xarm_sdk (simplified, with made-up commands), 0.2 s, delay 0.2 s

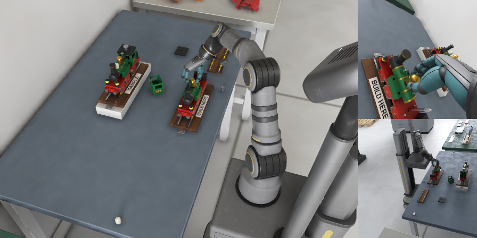R 383 -298 142, -1 2 -100, 87 49 1, 16, tips 13 24 104, 20 53 105, 4 53 105. Base. Camera 92 698 1061, 22 -64 -74, -95 -32 -1
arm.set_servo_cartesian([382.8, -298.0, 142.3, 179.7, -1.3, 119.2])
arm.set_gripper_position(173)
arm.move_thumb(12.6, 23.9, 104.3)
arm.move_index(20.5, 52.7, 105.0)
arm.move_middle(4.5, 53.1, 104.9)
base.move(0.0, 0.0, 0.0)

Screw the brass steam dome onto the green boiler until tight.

arm.set_servo_cartesian([382.3, -299.0, 138.1, 179.7, -1.3, 119.2])
arm.set_gripper_position(17)
arm.move_thumb(11.8, 35.9, 100.4)
arm.move_index(18.8, 47.6, 103.0)
arm.move_middle(4.4, 45.6, 102.0)
base.move(0.1, 0.0, 0.0)
